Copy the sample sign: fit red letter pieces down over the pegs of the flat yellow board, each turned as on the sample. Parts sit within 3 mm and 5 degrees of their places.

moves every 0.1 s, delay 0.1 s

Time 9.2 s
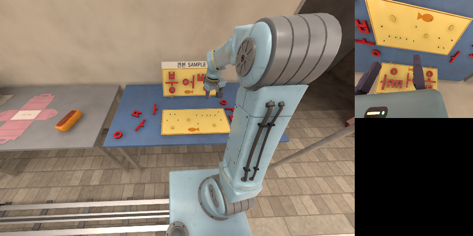C552 R541610372500600501409500458072e540523298

hold
R506502501499498500500
R515504502497495499500
R524507503495492497500
R531510504494489496500
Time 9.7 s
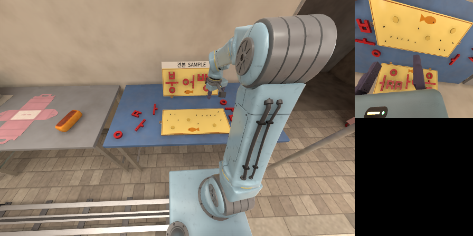C552 R547612373502600497413500451072e541524302

R535511505493487496500
R538512505492486495500
R537512505492486493500
R535513504492485493500
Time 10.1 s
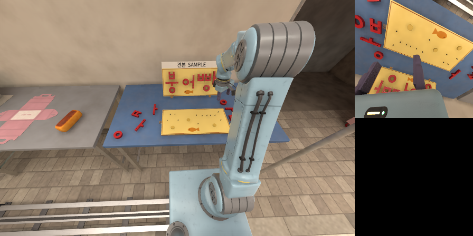C552 R562617375512598487424500435072e544528311

R534513505493485493500
R533513505493485492500
R532513504494485492500
R531515504494485492500
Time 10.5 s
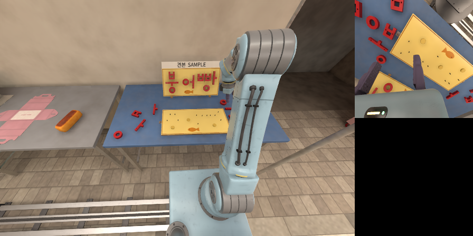C552 R577623377526595481442500419072e547533319

R530515505495485491500
R529516505495485491500
R528517504495485491500
R529518504496485491500
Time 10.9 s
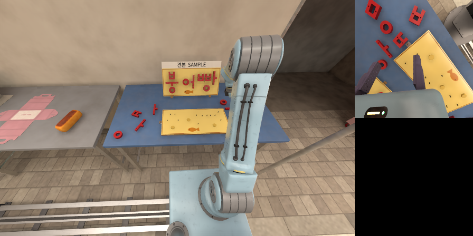C552 R590630380543588482461500408072e548538326

R527520504497485490500
R527521504498485490500
R525523504498485490500
R524526504499485490500
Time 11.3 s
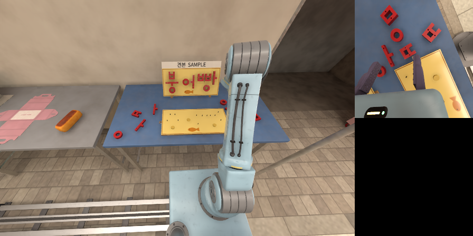C552 R602640382559580490483500401072e547543332

R521529504499485490500
R519531503500486490500
R514531502501487491500e475529525
R509530501501489493500e469533525
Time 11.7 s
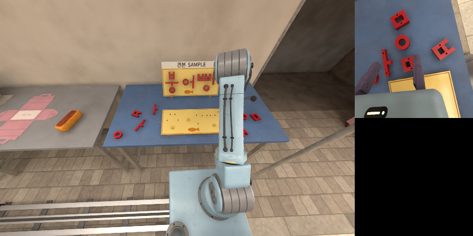C552 R611653383571571503504500400072e541554342

R504525501501491494500e469533521
R502519501501493496500e471530516
R500512500500496497500
hold
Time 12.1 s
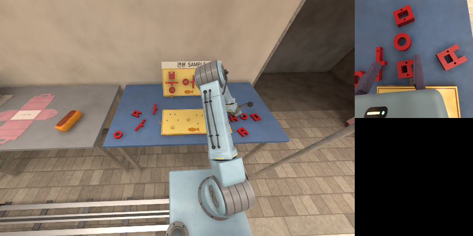C552 R612662383575566511515500401072e529566349

R500501500
hold
hold
R501505500
R502514500500501500500
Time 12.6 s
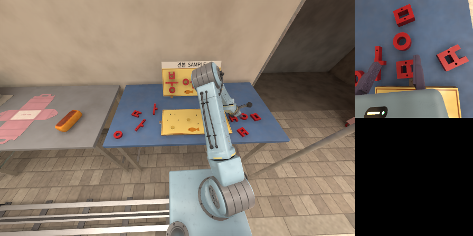C552 R612663383575565511515500401072e528568350

R501520501500502500500
R501521501500502500500
R501519500
R500517500500501500500
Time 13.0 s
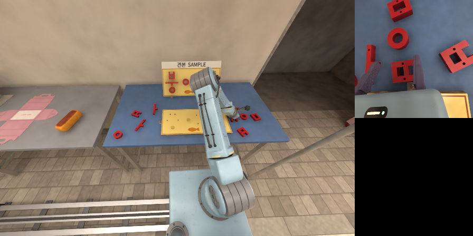C552 R613672384575565509512499401072e527576354

R500514501
R500511501
R500508501
R499504501
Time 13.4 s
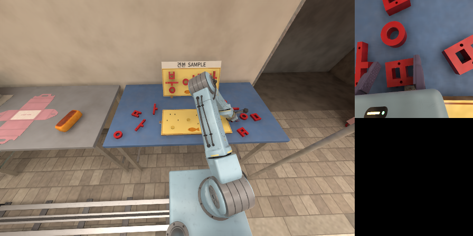C552 R613677384575565509512500401072e527581356

R500502501
hold
hold
R500500500501500500460
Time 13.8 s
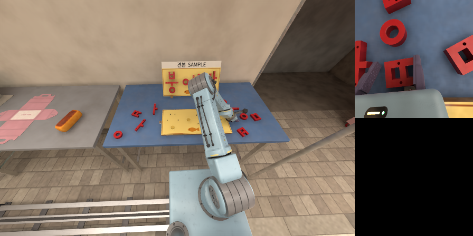C552 R613677384575565509512499401072e527581356

R500500500501500500460
R500500500500500500460
R500499500500500500460
R500499500500500500490
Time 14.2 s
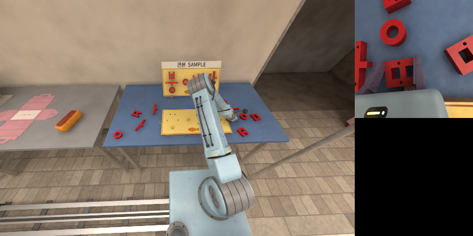C552 R613677384575565509512500401060e526582357

R500500500500500500490
R500500500500500500490
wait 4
R500493500
R500485500500499500500
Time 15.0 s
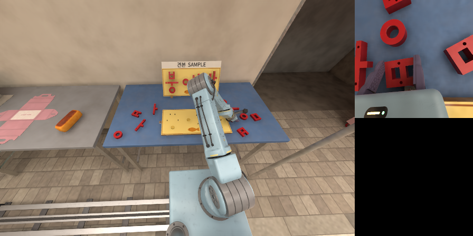C552 R613676384575565509512500401059e526581356

R499482500500496500500
R497482501500493500500
R495483501499492500500e459517495
R493485500499492501500e449534497
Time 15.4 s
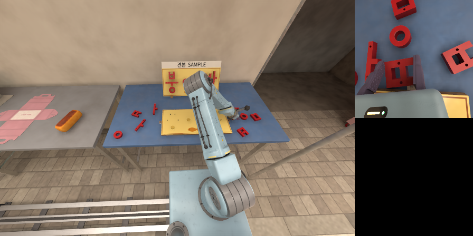C552 R612668384574566515521499402059e517581354

R490486503500491500500e453536496
R489486502501491500500
R489487503501491500500
R484488504500489500500
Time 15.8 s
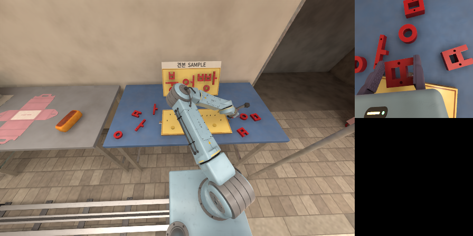C552 R607663385571566526534500406059e501593351

R477488505500484500500
R472489505500482499500
R470491506500482499500
R470494506500481500500
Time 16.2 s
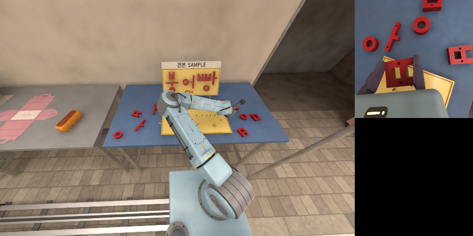C552 R595658387562565543557500418059e489599345

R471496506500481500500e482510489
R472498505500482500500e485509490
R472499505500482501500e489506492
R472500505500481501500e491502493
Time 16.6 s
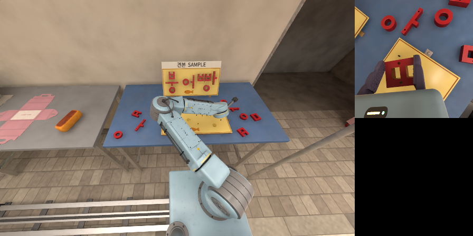C552 R582656390548565559578500437059e481602341

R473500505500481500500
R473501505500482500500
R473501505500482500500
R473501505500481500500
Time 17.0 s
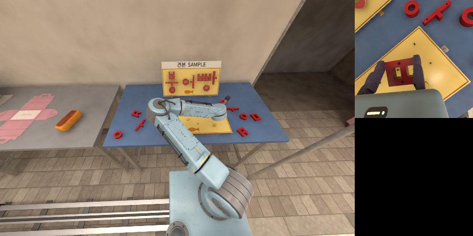C552 R570656392530565570592499461055e478601338

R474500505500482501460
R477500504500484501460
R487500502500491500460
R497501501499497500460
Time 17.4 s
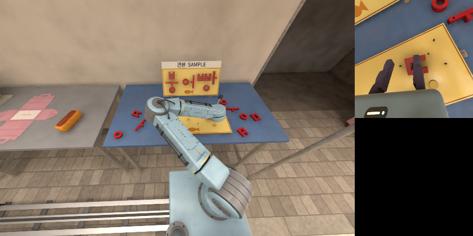C552 R561656393514565574598500482030e478599337

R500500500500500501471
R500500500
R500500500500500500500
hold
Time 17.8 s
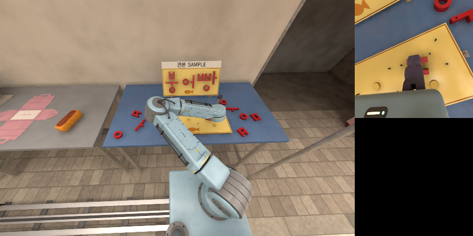C552 R561656393513565574598500482000e478598337

R500500500500500500540
R500500500500500500540
R500500500500500500540
R500500500500500500540
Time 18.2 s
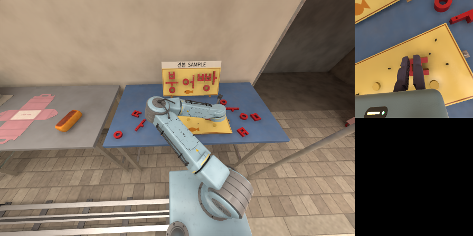C552 R561656393513565574598500483022e478598337

R500500500500500500540
R500500500500500500536
hold
hold
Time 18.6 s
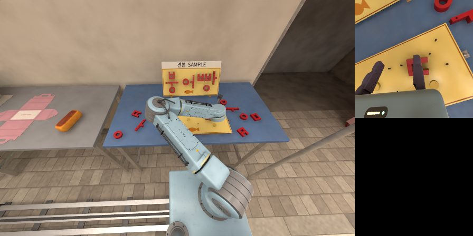C552 R561656393513565574598500483072e478598337

hold
hold
R504500498502501500500
R508500496504501499500
R512500495506502499500
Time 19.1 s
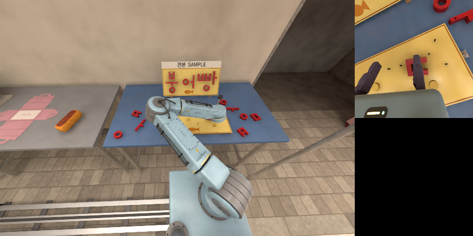C552 R563656392514563576598500482072e479599338

R514502494508502499500
R513506494508502498500
R509509496507502498500
R504510497506501499500
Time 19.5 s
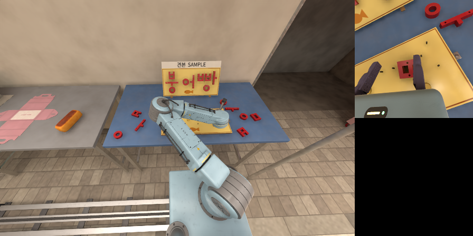C552 R568658390518554582598500478072e482604341

R502509499504501499500
R501505500502501499500
hold
hold
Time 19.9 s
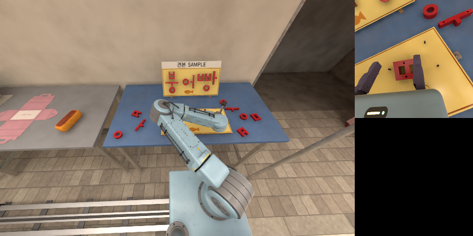C552 R568661390519550584597500477072e482607342

hold
R501509502
R502516505
R502518506
R501516505
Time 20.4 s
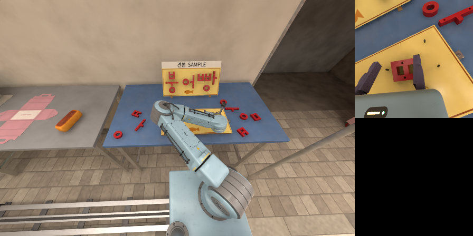C552 R569665391519551584597500477072e483612343

R500513504500499500500
R500509503
R499505502
R498503501
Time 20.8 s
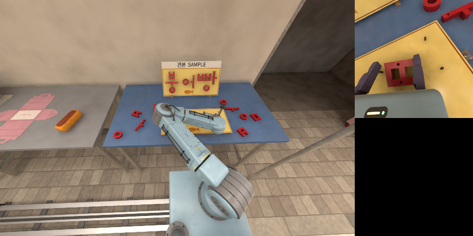C552 R569670393519550584598501478072e483615344

hold
hold
R500500501500500500460
R500500501500500500460
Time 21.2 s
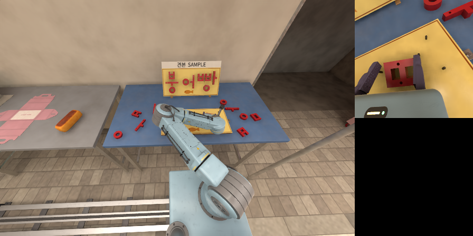C552 R569671393519551584598500478072e483616344

R500500500500500500460
R500500500500500500460
R500500500500500500490
R500500500500500500490
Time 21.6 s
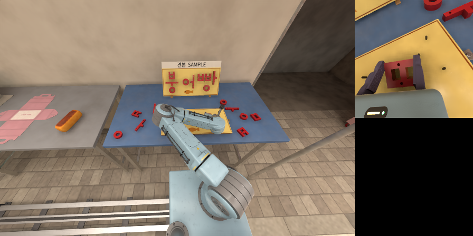C552 R569671393519551584598500478059e483616344

R500500500500500500490
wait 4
R500492500
R499484500
R495477500499497500500e499481497
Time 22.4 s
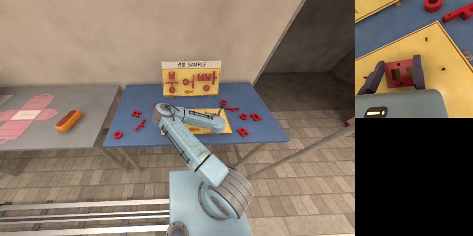C552 R569667393519550584598500478059e483613343

R490474501499493500500e500477497
R480479503498488501500e499477496
R471487505497484501500
R467493506497482500500
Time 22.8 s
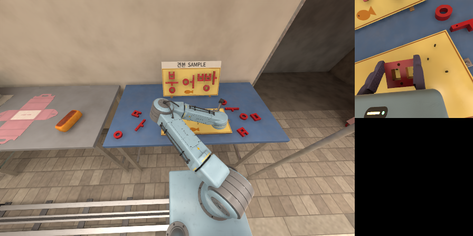C552 R560659394504553585600500495059e482603341

R468496505497481500500
R469497505497481500500
R470498505497482500500
R470499505497482500500
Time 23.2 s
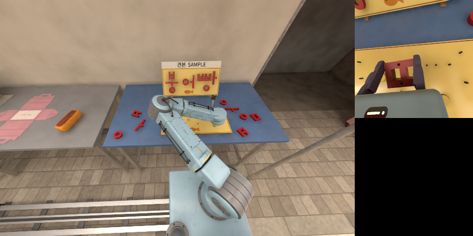C552 R546657396481557580597500523059e482598340

R471500504497482499500
R472500504497482499500e498498498
R472500505497481499500
R472500505497481499500
